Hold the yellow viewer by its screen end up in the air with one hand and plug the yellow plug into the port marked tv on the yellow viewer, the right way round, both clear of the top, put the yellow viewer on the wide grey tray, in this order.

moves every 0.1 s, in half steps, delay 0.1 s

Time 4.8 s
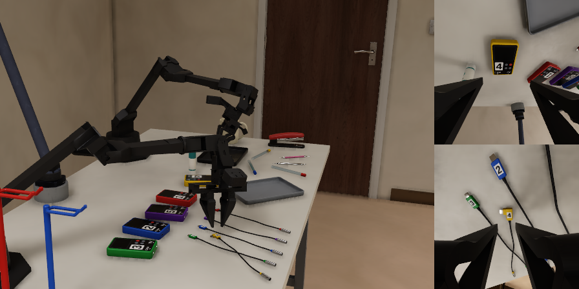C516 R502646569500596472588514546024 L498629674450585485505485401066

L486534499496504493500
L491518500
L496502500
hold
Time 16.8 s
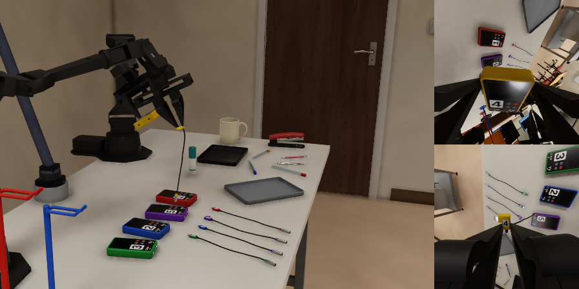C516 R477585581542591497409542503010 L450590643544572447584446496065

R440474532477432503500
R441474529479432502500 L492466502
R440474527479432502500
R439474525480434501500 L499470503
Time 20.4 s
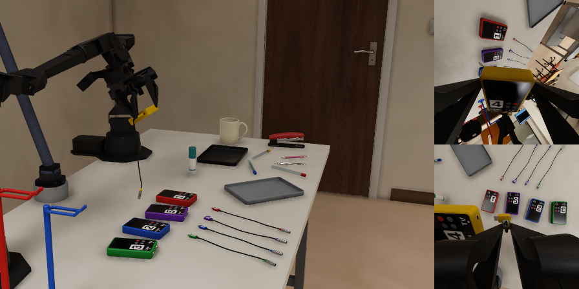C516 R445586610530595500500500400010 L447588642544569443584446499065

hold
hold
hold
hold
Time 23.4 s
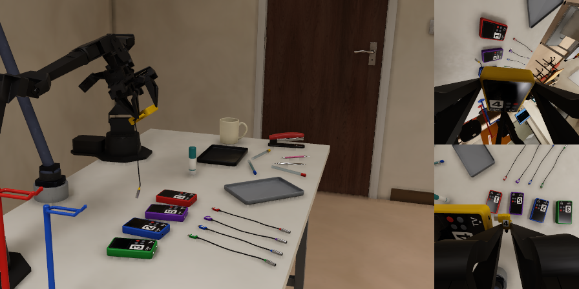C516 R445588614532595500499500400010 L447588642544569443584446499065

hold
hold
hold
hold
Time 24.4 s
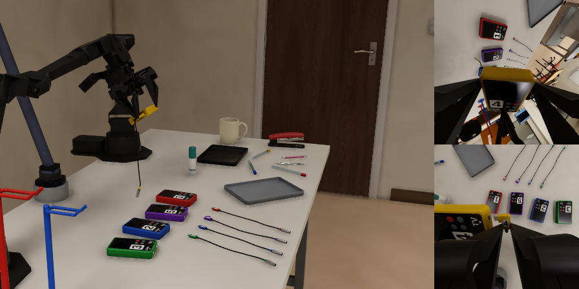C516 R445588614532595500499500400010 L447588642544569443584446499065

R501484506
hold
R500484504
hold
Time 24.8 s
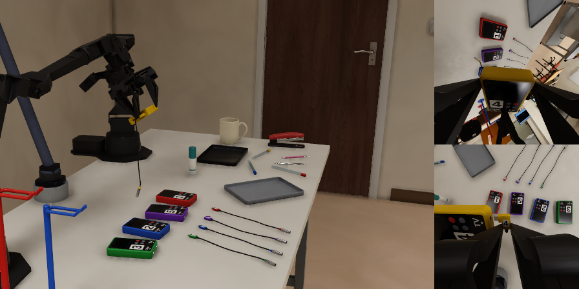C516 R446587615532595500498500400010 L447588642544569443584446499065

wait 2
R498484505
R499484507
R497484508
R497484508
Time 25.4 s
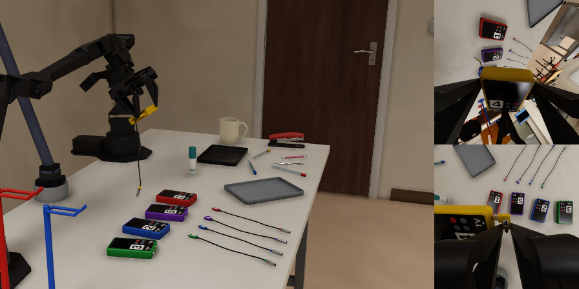C516 R446587615532595500498500400010 L447588642544569443584446499065

R496486509504500498500 L498476496
R491486514506498499500 L495476496493502499500
R488488515506496499500 L492476493
R485488519506494499500 L491474491492504497500
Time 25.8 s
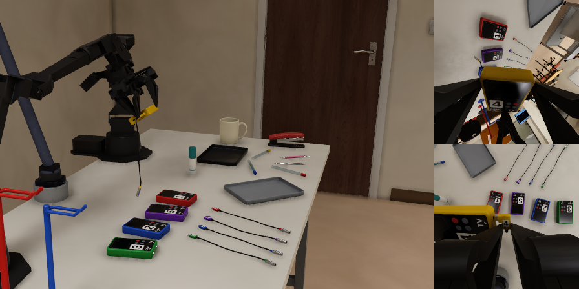C516 R446587616531595500498500400010 L447588642544569443584446499065

R485486519506494499500
hold
hold
hold
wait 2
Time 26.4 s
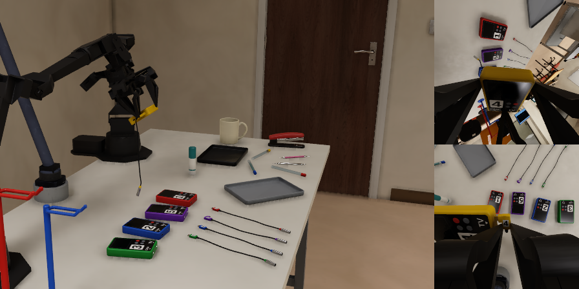C516 R446587616531595500498501400010 L447588642544569443584446500065

hold
R482488521506490499500 L483476489490506498500
R478488527506488499500 L474476484491508500500
R476488531507486501500 L467476481489512501500
R472488537507484501500 L459476478491514500500
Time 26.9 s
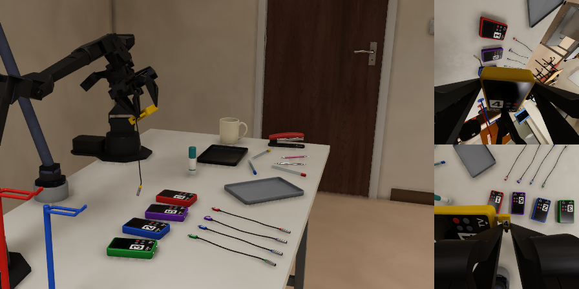C516 R446587616531595500497501400010 L447588642544569443585447500065

R470486541507480501500 L453476475491518500500
R467486545 L445476473490520498500
R465486545506480499500
hold
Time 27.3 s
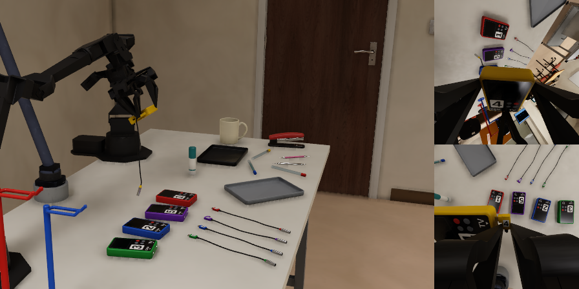C516 R446587616530595500499500400010 L447588641543570442585448500065

L446474474
hold
R462488545
R458488549505478502500 L444472471
R452490555502474504500 L441470470489522497500
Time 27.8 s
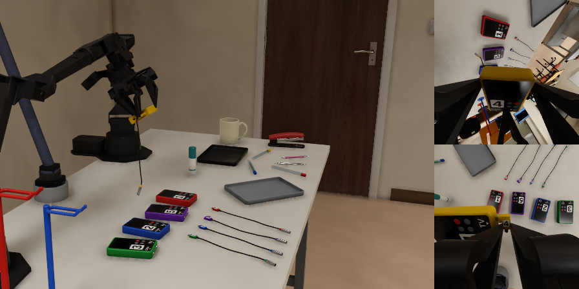C516 R446587616530595499499500400010 L447588641543569442585448501064

R448490557499472507500 L436470468489524497500
R445490558499470507500 L432470466489526497500
R443492559501470506500
hold
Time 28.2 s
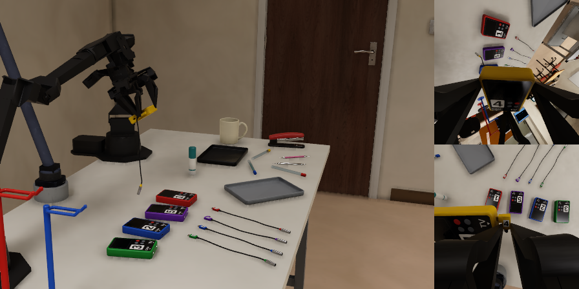C516 R446587616527596496500495400010 L447588641542569442586449501065

hold
R440494563504470503500 L435470466
R437494565500468504500 L435468466490526494500
R435494566498466505500 L432468466
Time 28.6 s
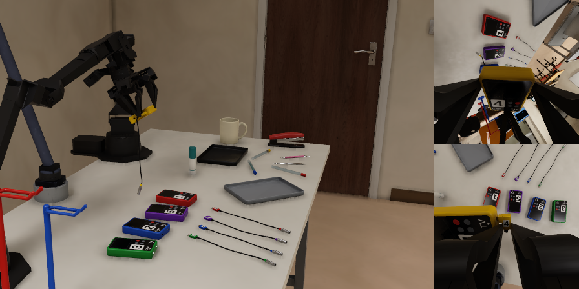C516 R446587616525597493501492400010 L446588641542569441586449501065

R432496565498466505500 L431468464
R432496565500466504500
L431468464490528494500
R431498566505468502500
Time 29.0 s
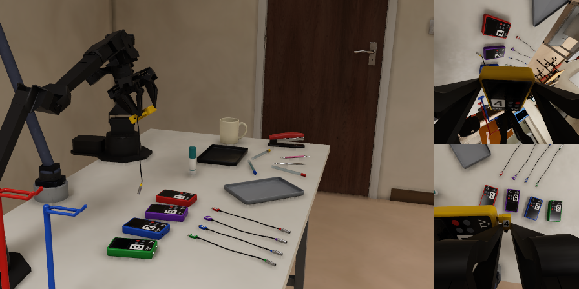C516 R447586616523597488502488401010 L446588641542569441586449502065

hold
L432466466
R426500570505466502500 L438464467491526491500
R419500574504462503500 L442462467490526489500
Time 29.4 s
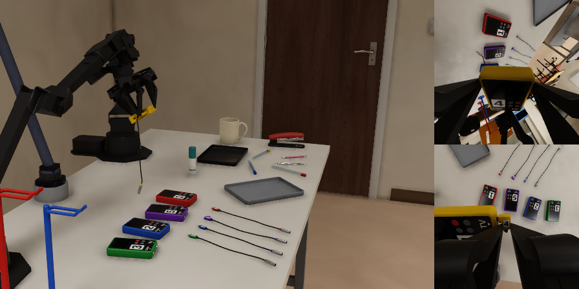C516 R446586616522597488502487401010 L446588641542569441586450502065

R415502574503460505500 L447460467490524489500
R498482496505500497500 L500484500496500500500
R498482496505500497500 L500484500496500500500
hold
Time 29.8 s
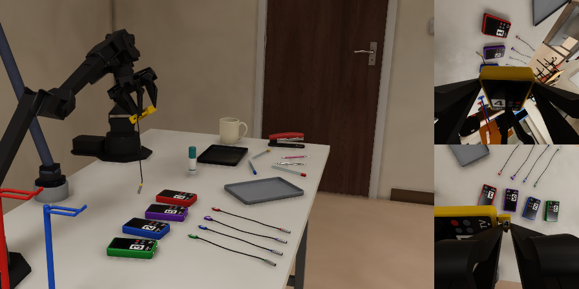C516 R447586616522597487503486401010 L446589641542569441586449501065

L501482497
hold
hold
R492466497512496496500 L498478496493500499500
R487454498522492495500 L495472496490502498500
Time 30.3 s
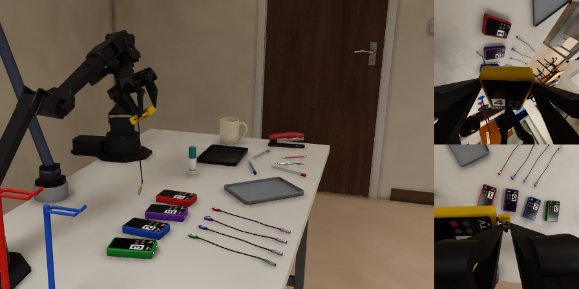C516 R447587616522597487503486401010 L446589641542570441586450501065

R482446500529488496500 L491468496488502499500
R478448505534484496500 L487466493488504499500
R474452511535482497500 L485470492490506498500
R473460514533482498500 L484474490
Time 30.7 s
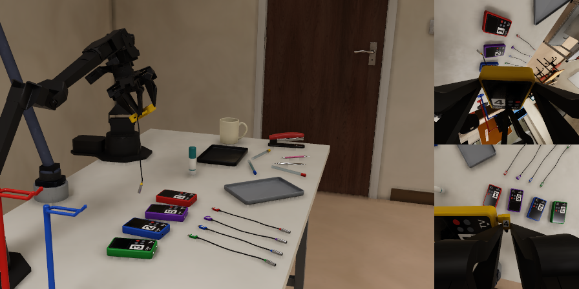C516 R447585616522598499507497400010 L446587641541568440587450503065

R471462518533480498500 L481476490493508499500
R467464524533478498500 L478476489492510497500
R465462528533478498500 L475474486
R462462531533476498500 L471474484492512497500
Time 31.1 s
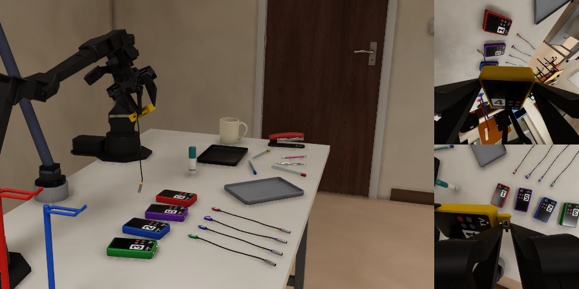C516 R447585616520597512513509401010 L446587640541568439587451504065

R461464534530478498500 L468474483
hold
hold
hold
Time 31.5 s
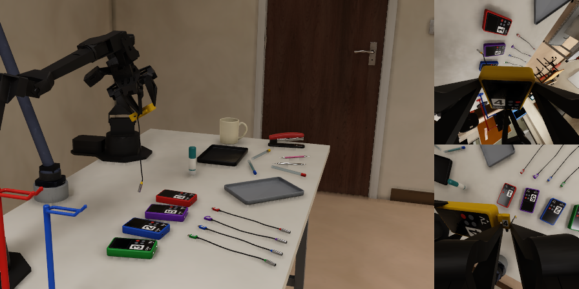C516 R447585616519596519516516403010 L446587641541568439587451504065

R455464539510486497500 L463476481492516497500
R451464544507486496500 L459476478
R449464549503486496500 L454476477492518497500
R447470555500486496500 L449480477495520498500
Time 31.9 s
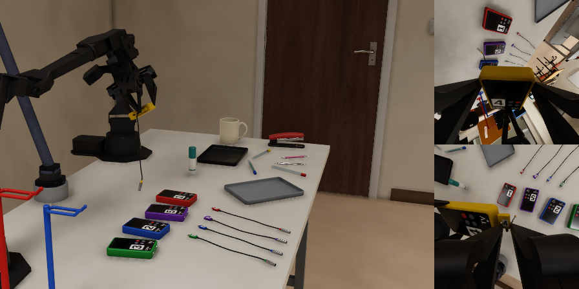C516 R446583616519597518515515402010 L446586640541567438587451504065

R447474557500484496500 L443482473
R443476559500484496500 L438482472494524497500
R440478561501482497500 L434482469494526497500
R436480563501482497500 L429482467
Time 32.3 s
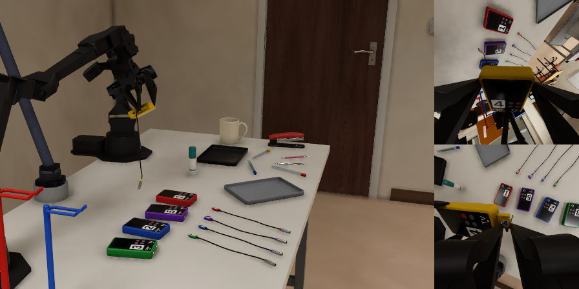C516 R446582616520597511512508401010 L446586640540568438588453505065

R436482563 L429482467495528496500
hold
hold
hold
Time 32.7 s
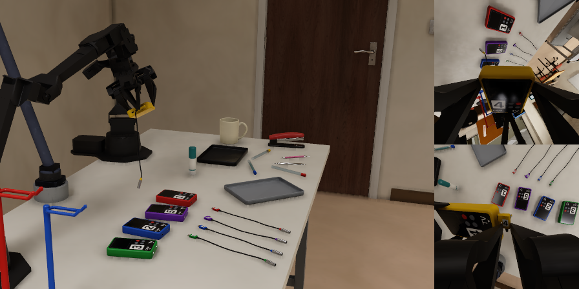C516 R445582616520598508511505401010 L445587640539568438589454506065

R444488561507476496500 L430476467495530491500
R447492562504476498500 L428472466494530489500
R448492561502476499500 L425470465493532490500
R448494561500476500500 L422470464
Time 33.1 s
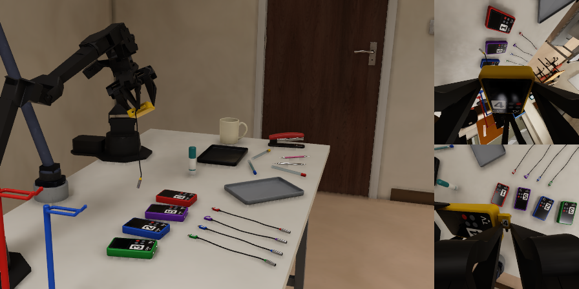C516 R446581617519598505511503401010 L445587640539568438589454506065

R446494560500476500500 L420468463492534489500
R445496558502476499500 L419468461
R443498559504474500500
R443498559506474499500 L417468462
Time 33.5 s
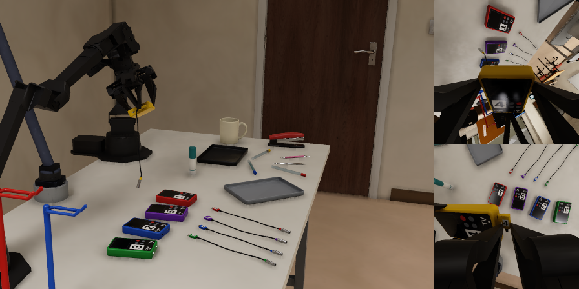C516 R446581617519598501510499401010 L445586640539567438588454506065

hold
hold
R437496560506472499500 L414468462
R432496560504470500500 L410468462492536489500
R428498561504468500500 L407468461
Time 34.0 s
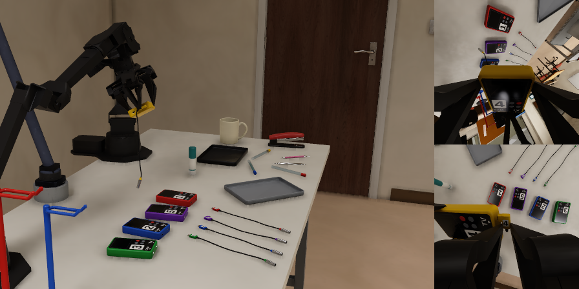C516 R446581617519598500510498401010 L445586640539567437588453505065

R428498561503468501500 L408468463493538488500
R426498561503466501500 L411470463
R423500561503466501500 L411470463
hold
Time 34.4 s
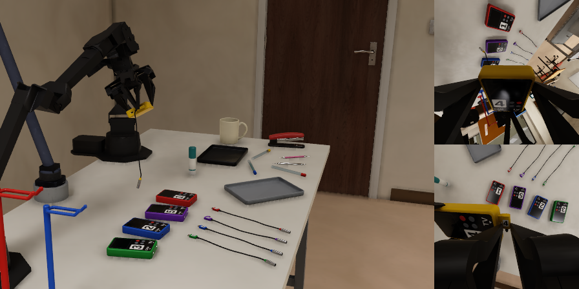C516 R445582616518598498512495401010 L444586639539567437588453504065

hold
hold
hold
hold
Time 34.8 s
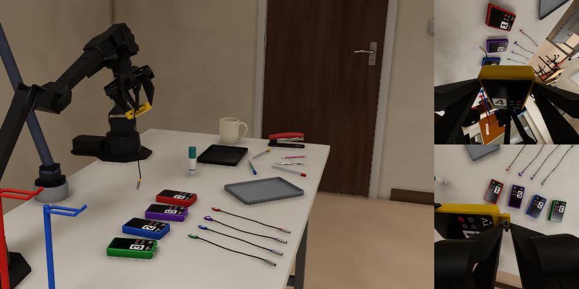C516 R445582616517598496512494401010 L443586639539567437588453503065

R431478557517472502500 L452462473487520493500
R436464545520478503500 L480456483483508498500
R459458521518488500500 L494460492486502499500
R483460498511498494500 L503470501489498501500
R493464488504502491500 L508476507494496501500
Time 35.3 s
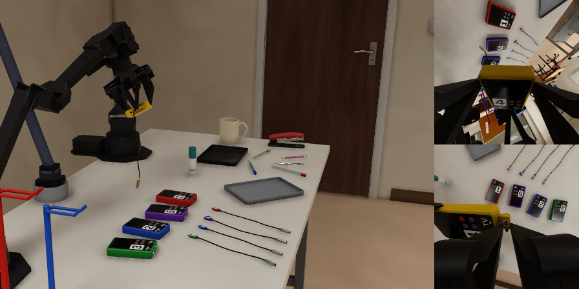C516 R444581616516599499512497401010 L443585639538566435588453504065

R500464482503504492500 L511478508
R502464478 L512478510494494501500
hold
hold
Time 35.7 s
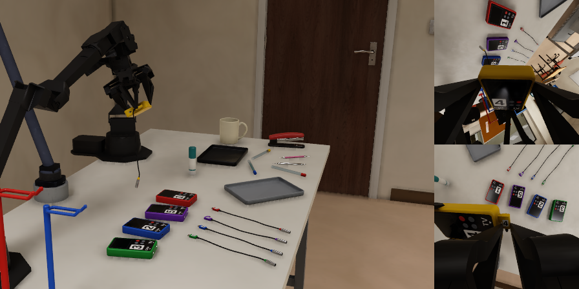C516 R444581616518598498512496401010 L443585639538566435588453504065

R497466486506502495500 L511476508
R493468490507500496510 L509474504493496499500
R491466491507500496508
hold
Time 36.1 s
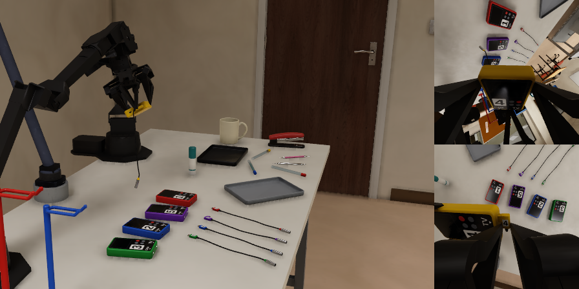C516 R444581615518598498511496401019 L443585639538566436588454505065

hold
R490466494509498495500
R488458490512498496500
R485448488518496495500
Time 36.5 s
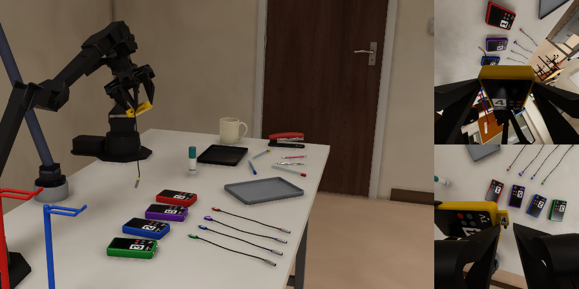C516 R444581616517598498512496401018 L444585639539566436588453505065

R482440487522492495500
R481434485525490496500
R479434482523490497500
R475436475521492498500 L504472500493498499500
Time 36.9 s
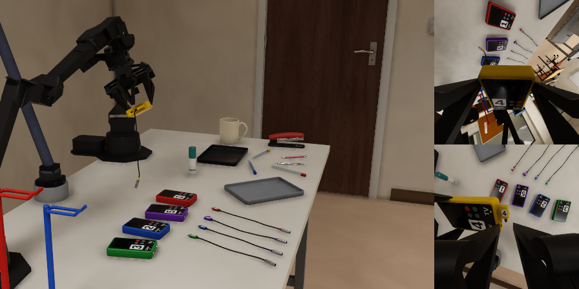C516 R441576615517598507516504401018 L444585639539566436588453505065

R463434461519494497500 L513472495492494502500
R454430447516494496500 L527472488489488506500
R445428434 L551474477488476511500
R444432428 L573478471485466515500
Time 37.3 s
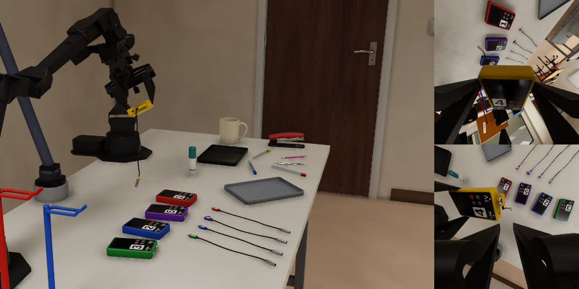C516 R437571611516598514519510402018 L445585639539566436589454507065

R448442432 L599480468482456518500
R454450443507498496500 L620484466480450522500
R463460456 L638488470478444523500
R472468467 L647492475476442524500
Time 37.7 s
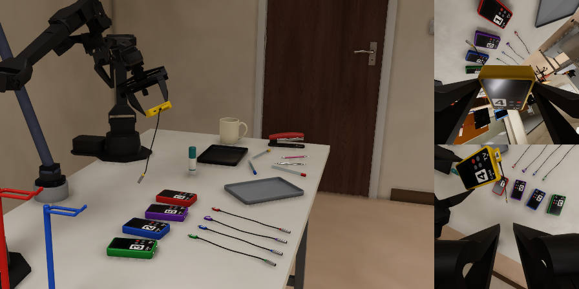C516 R430563601517597516520513403018 L461585633547567442588467534065

R480476479 L648494481475442522500
L647496488474444520500
L646502498475446518500
L641510507477446517500
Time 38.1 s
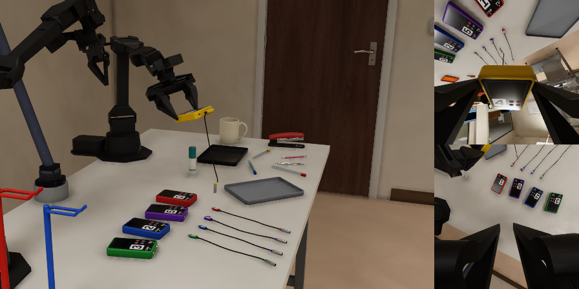C516 R428562598517597517521513403018 L481588631554568450577483561065

L636522514480448517500
L627532519482452516500
L612542525486456516500
L598548527490460515500
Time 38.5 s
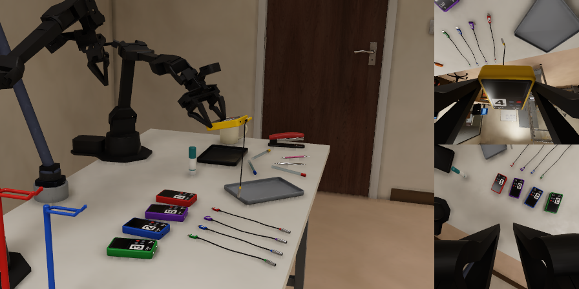C516 R428562598517597517521513403018 L503595633559570461557498582065

L584556530491464514500
L573562532494468514500
L563568534498470513500
L556574538500470513500
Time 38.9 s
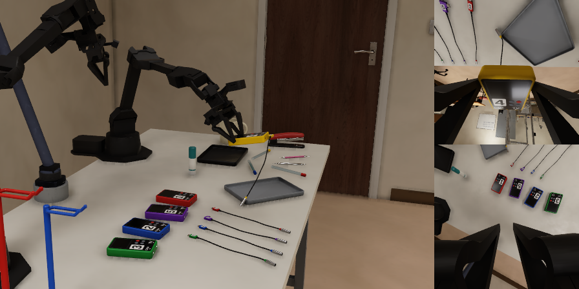C516 R428562598517597517521513403018 L519610639559576473535506594065

L546584544503472514500
L539590548506474515500
L535588549506474515500
L531584549506474515500
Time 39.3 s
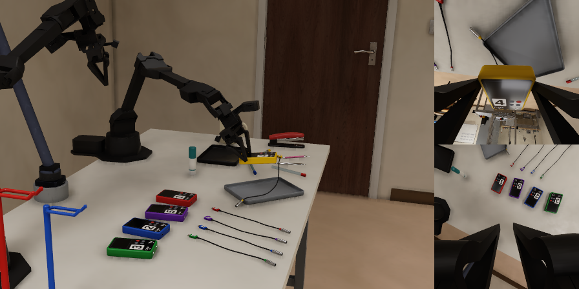C516 R428562598517597517521513403018 L525624645555582483521506598065

L525570543504478512500
L521552536503482510500
L516532526501488506500
L511518517499492503500
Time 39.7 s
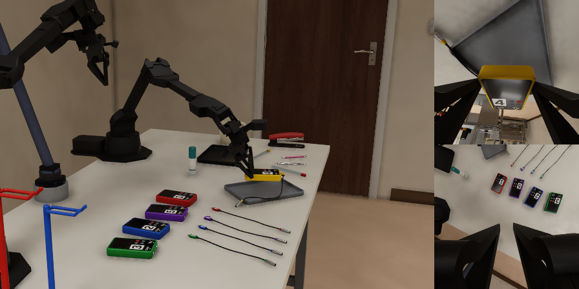C516 R428562598517597517521513403018 L529640653548587494506503600065

L508500507498494501500
L505492502
hold
hold
